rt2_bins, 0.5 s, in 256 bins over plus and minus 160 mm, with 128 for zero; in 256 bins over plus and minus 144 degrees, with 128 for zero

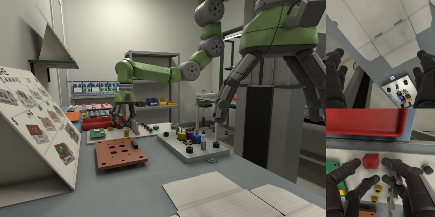R 517 -218 33, 9 11 -99, -99 -6 -10, 36, tips 18 -43 146, 18 10 147, -18 10 147, -18 -9 147. L 404 398 174, 0 0 -100, 83 -56 0, 126, tips 18 74 147, 18 -74 147, -18 -74 147, -18 74 147. Base. Camera 661 585 228, -38 -91 -16, -92 39 -1

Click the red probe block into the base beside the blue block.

0 128 128 128 128 128 128 241 128 142 128 128 121 124 128 128 128 128 128 128 128 128 128 128 128 128 0 128 128 128 128 128 128 128 128 128 128 128 128 128 128 128
